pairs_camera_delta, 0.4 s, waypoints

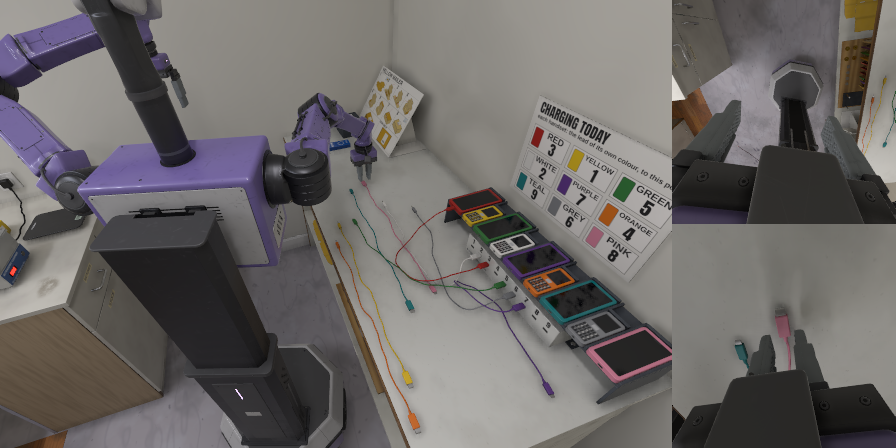R 116 -194 1358, 9 73 67, 95 -26 17, 25. L -478 -339 934, 9 73 68, 100 -5 -7, 94. Base. Camera 828, -9 -73 -67

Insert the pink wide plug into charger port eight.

R: position x=+2 y=+19 z=+25 rotation rx=+0.2 ry=+0.5 rz=+0.1 | L: position x=+0 y=+0 z=+0 | base forward=+1 left=+0 turn_left=+0.0
